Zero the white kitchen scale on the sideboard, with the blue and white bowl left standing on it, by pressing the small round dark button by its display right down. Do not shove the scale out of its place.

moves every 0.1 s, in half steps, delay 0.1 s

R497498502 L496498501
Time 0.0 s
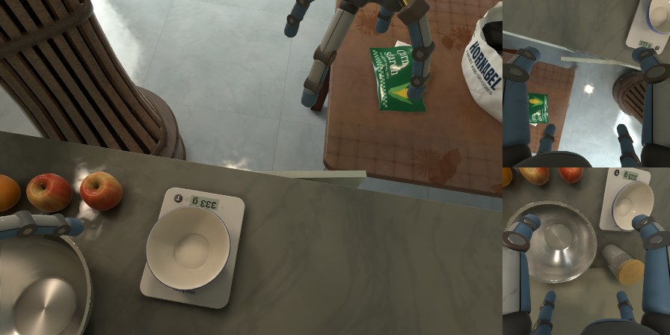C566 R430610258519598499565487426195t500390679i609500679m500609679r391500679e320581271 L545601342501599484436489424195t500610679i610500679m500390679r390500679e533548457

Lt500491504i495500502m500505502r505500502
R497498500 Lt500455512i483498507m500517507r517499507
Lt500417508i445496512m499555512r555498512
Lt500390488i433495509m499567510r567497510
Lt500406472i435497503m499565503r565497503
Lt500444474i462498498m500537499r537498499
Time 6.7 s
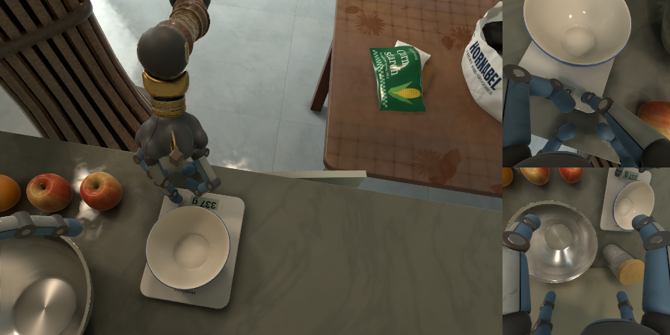C566 R429610258519598499565487426195t500390679i609500679m500609679r391500679e320581271 L470666309499581442449450430017t500502680i534500633m500466632r465500632e469656442

L500484503
L499460508t500496498e528484487
L500440517t500498499e536480488
L499430528t500501500e537480490
L499426538t500502501e534480492
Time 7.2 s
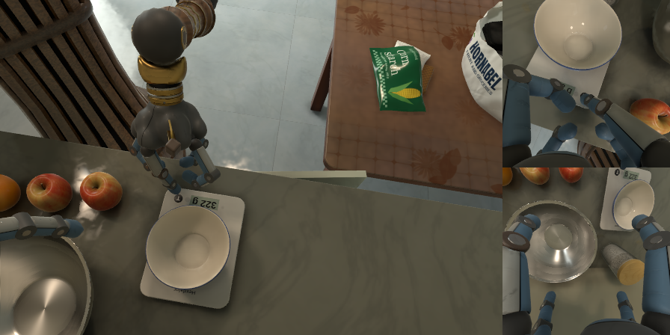C566 R429610258519598499565487426195t500390679i609500679m500609679r391500679e320581271 L471656311500582443449451430013t500498678i534500633m500466632r465500632e474654440

L499428548e529482498
L500434553e524486505
L500446553e519488508
L501456547e516490508
L500468537e512492506
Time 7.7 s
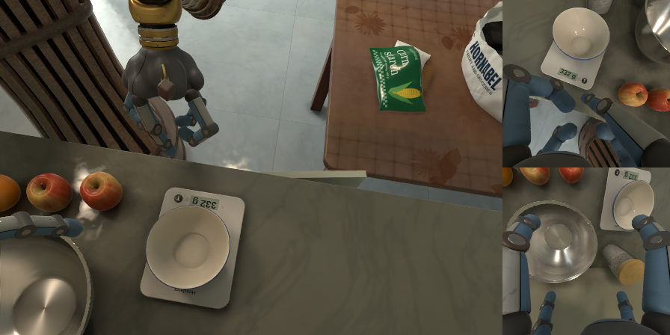C566 R429610258519598499565487426195t500390679i609500679m500609679r391500679e320581271 L471639324500582442449450430015t500500679i534500633m500466632r465500632e480650441

L500480527e510494503
L499490516
L499496506
hold
hold
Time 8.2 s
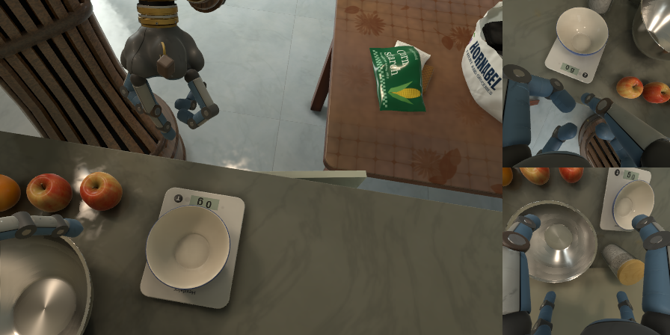C566 R429610258519598499565487426195t500390679i609500679m500609679r391500679e320581271 L471635328499582443449451430015t500500679i534500633m500466632r465500632e481650443

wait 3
L500500503
hold
hold
L500498503
hold
Lt500505503i501500504m500499505r499500505
Lt500532510i512500524m500488525r489500525
Lt500571511i540500544m500460545r460500544
Lt500586502i560500541m500440541r440500541
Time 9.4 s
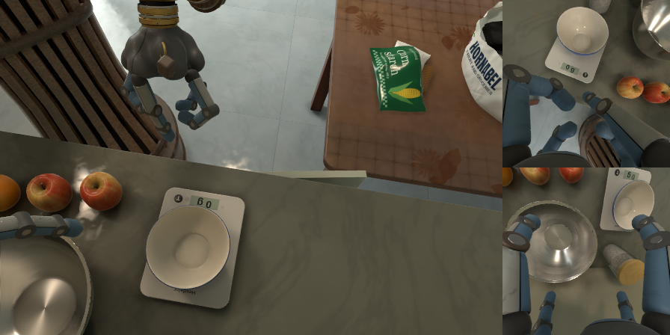C566 R429610258519598499565487426195t500390679i609500679m500609679r391500679e320581271 L471635329499582443449451430025t500508683i536500639m500464639r464500640e481650443

Lt500578490i558500523m500442523r441500523
Lt500546488i536500505r464500505
Li520500499m500480498r480500498
Lm500490498
Lt500503499i506500499
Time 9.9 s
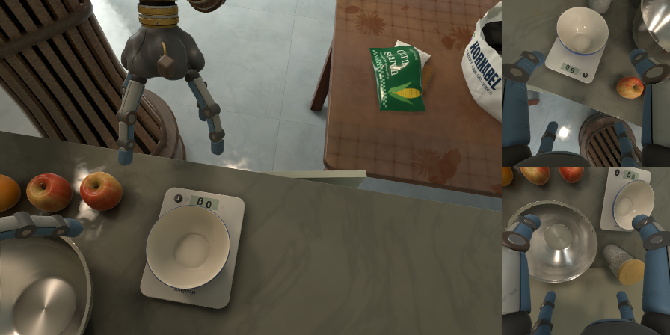C566 R429610258519598499565487426195t500390679i609500679m500609679r391500679e320581271 L471635329499582443449451430192t500608680i604500680m500396680r396500680e481650443

hold
Lt500501500
Lt500499500
hold
hold
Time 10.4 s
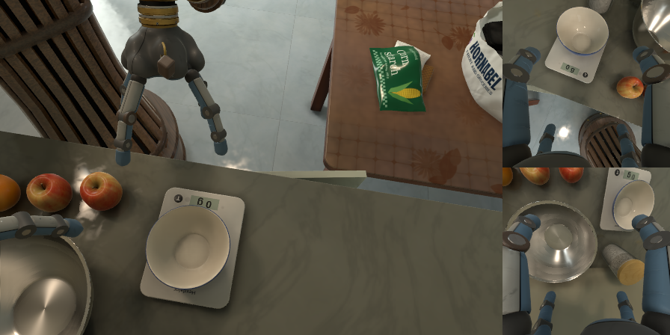C566 R429610258519598499565487426195t500390679i609500679m500609679r391500679e320581271 L471635329499582443449451430195t500611679i609500679m500391679r391500679e481650443

hold
hold
hold
hold
hold
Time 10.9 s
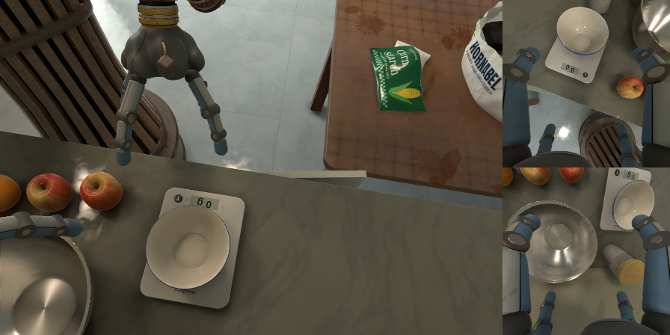C566 R429610258519598499565487426195t500390679i609500679m500609679r391500679e320581271 L471635329499582443449451430195t500610679i609500679m500391679r391500679e481650443

done
